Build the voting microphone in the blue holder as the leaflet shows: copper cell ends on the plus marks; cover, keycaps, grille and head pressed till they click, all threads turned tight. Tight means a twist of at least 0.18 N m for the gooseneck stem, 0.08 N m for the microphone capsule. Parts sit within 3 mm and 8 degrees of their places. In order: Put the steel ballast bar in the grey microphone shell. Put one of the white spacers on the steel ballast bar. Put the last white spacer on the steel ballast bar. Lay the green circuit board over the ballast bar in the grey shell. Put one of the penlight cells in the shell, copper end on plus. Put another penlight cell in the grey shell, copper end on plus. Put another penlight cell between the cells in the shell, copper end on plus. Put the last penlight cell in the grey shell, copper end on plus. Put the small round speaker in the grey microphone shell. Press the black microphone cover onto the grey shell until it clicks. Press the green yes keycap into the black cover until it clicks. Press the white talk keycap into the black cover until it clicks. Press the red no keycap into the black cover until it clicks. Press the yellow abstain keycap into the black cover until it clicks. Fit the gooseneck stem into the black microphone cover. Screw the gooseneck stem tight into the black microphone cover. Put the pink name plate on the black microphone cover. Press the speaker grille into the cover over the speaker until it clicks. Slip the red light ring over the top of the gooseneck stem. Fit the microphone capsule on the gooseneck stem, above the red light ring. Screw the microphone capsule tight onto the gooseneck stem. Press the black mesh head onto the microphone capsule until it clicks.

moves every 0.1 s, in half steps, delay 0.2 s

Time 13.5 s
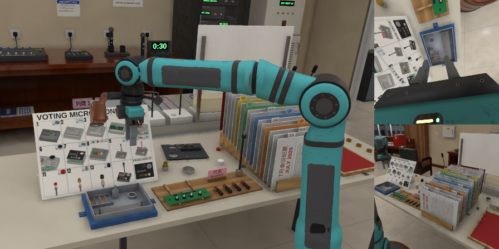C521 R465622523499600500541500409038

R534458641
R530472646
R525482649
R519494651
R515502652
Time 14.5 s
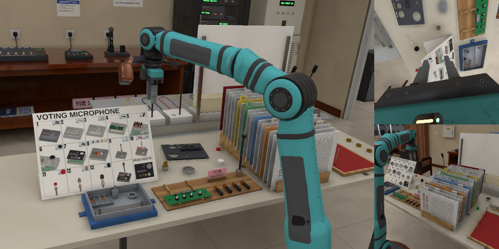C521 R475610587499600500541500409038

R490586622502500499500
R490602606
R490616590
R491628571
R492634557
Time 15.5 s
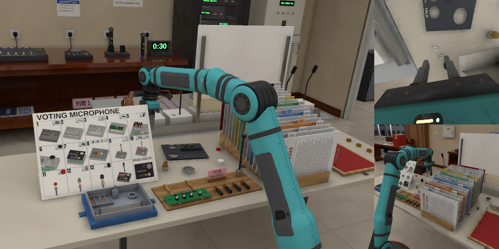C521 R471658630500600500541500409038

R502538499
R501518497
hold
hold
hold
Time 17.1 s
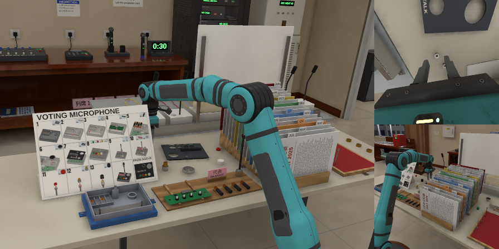C521 R470672631500600500541500409038

R501556497
R501540497
R503518496
R504506498500500500471
hold
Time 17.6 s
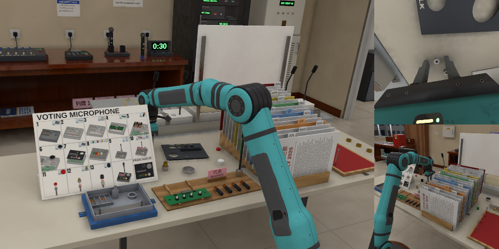C521 R470682631500600500541500409038

hold
hold
R501494497
R501480497500500500496
R501462497
R502434499
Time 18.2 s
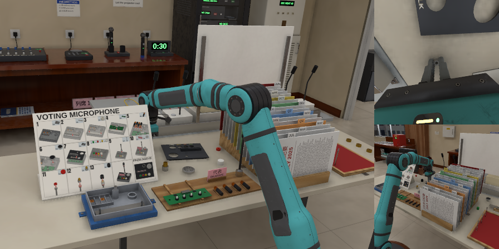C521 R470682631500600500541500409013

R502410499
R502382495
R502366487
R504354477
R503354469
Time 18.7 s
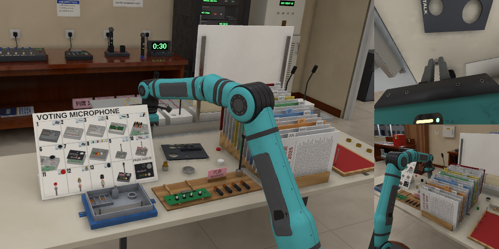C521 R470667630500600500541500409013

R504358457
R505362443
R505370426
R505380410
R506394394
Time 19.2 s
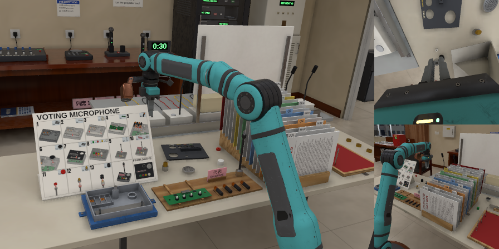C521 R471635623500600500541500409013

R508410382
R508428370
R509444363
R510460356
R509474354
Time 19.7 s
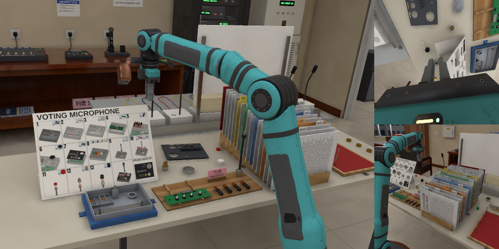C521 R472612599500600500541500409013

R509486351
R509496351
R509508351
R510520353
R509536358
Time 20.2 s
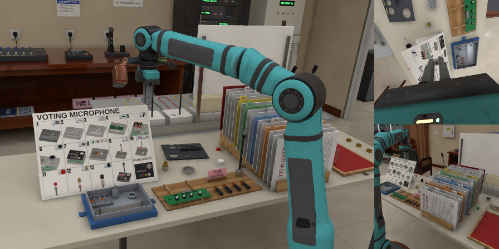C521 R473607565501600501541500409013

R509552363
R508572373
R507588384
R507606400
R506618415
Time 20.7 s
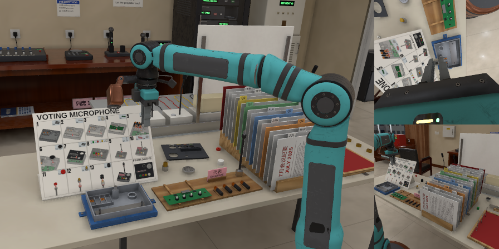C521 R475616534501600501541500409013

R505630434
R504634450
R503634464
R504628475
R503610485
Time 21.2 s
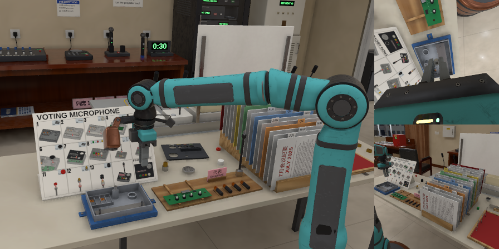C521 R476641516501600500541500409013

R502588492
R503560496
R502538499
R502518499
hold
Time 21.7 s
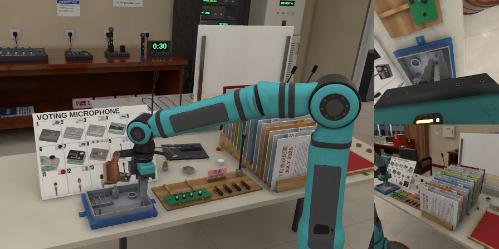C521 R476669512501600500541500409013

hold
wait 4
R502500499
R502504499
R502508499
R502510499
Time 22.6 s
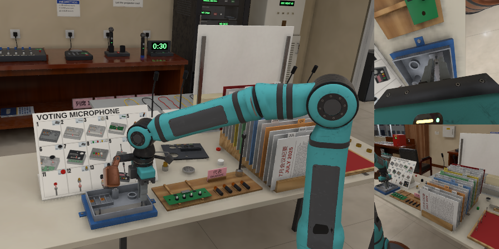C521 R476671512500600500541500409013

R502512499
R504512498
R504512498501500502500
R504512498
R502510499
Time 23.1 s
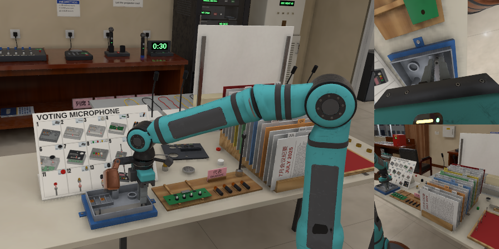C521 R476674512500600500541500409013

R502510499500500500504
R502510499
R502508499
hold
hold
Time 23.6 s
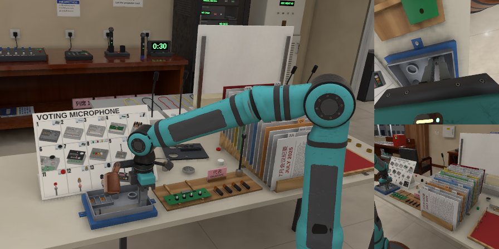C521 R476677512500600500541500409013

hold
R502498499500500500510
R502498499500500500506
hold
hold
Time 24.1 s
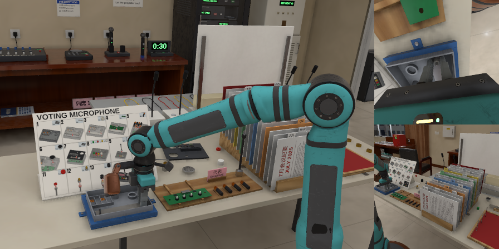C521 R476678512500600500541500409022

R501494497
R501482497
R502462499
R502434499
R502410499
R498384501
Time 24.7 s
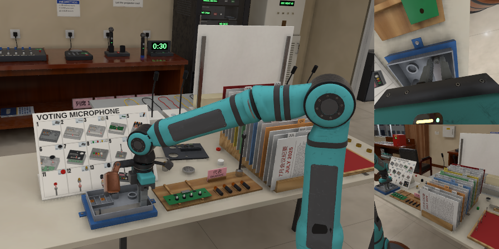C521 R476675512500600500541500409019

R497366506
R490356515
R484354525
R475358537
R465364549
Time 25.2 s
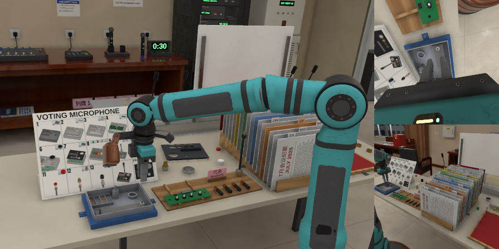C521 R475653513499600500541500409019

R457374563
R448386576
R441402592
R437418605
R439438618
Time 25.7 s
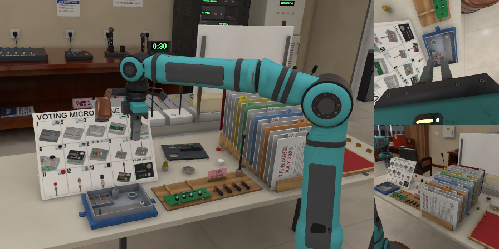C521 R466619526499600500541500409019

R442452628
R452468636
R461482640
R477496645502500499500
R490506647
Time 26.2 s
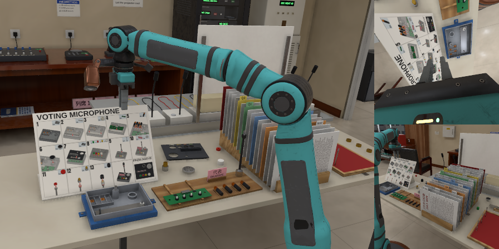C521 R453605553499600499541500409019

R506520647
R519534642
R530550637
R535562627
R539580616
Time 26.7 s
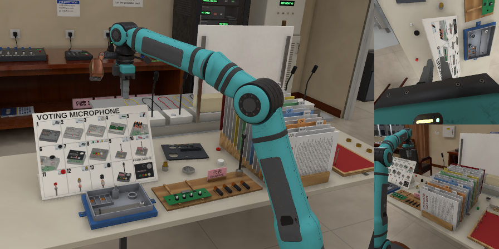C521 R451608586500600499541500409019

R539594604
R537610587
R532618574
R527630558
R521634546502500499520
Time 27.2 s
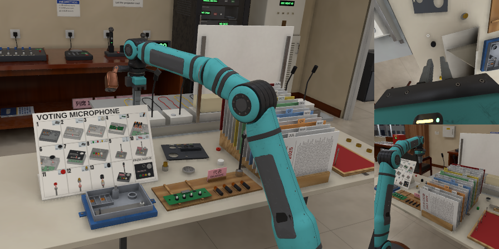C521 R459627612500600500541500409019

R515634531
R511626519501500502500
R508610510
R505588504
R503560501
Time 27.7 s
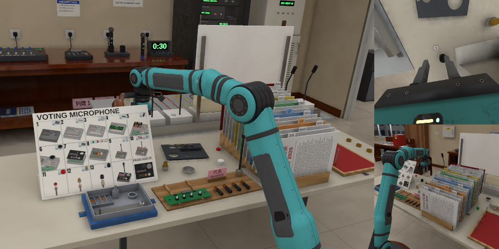C521 R463658623500600500540500409039

R502538499
R504516498
hold
hold
hold
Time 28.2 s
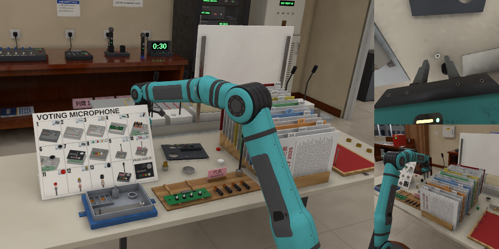C521 R463672623500600500540500409039

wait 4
R500524496
R499548494
R500556496
R501538497
R504518498
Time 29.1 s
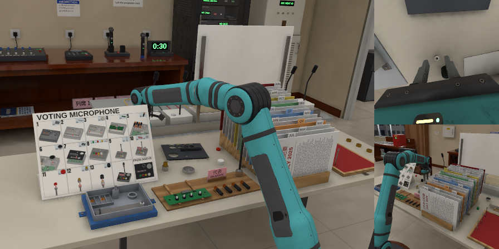C521 R463678623500600500540500409039

R503506496500500500471
hold
R502496499
hold
R502494499
